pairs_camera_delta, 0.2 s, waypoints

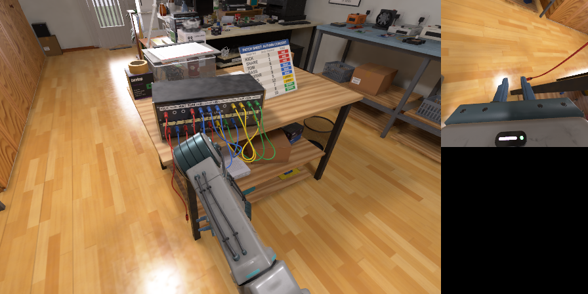R -83 325 903, -71 42 57, -27 -91 33, 27. Base. Head -11 39. Camera 1316, 0 -78 -63

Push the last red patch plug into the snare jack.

position x=-18 y=+22 z=+58 rotation rx=-10.0 ry=+7.3 rz=+15.6 | base forward=+0 left=+0 turn_left=+0.0
